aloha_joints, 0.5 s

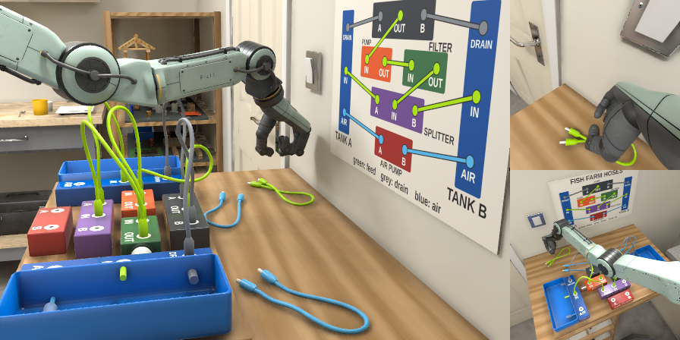R joints -21 56 42 10 -65 12, 809 362 78, -17 26 -95, 97 24 -11, 6, tips 22 38 129, 24 74 131, 8 53 89, -14 48 80. Torso joints 699. Base. Camera 483 -833 371, 22 94 -25, 97 -23 0
[-0.373, 0.969, 0.738, 0.179, -1.129, 0.218, 0.06, 0.022, 0.038, 0.129, 0.024, 0.074, 0.131, 0.008, 0.053, 0.089, -0.014, 0.048, 0.080, 0.699, 0.000, 0.000, 0.000]

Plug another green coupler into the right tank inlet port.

[-0.373, 0.973, 0.624, 0.190, -1.020, 0.195, 0.06, 0.023, 0.039, 0.128, 0.024, 0.074, 0.130, 0.007, 0.053, 0.089, -0.014, 0.048, 0.080, 0.699, 0.000, 0.000, 0.000]
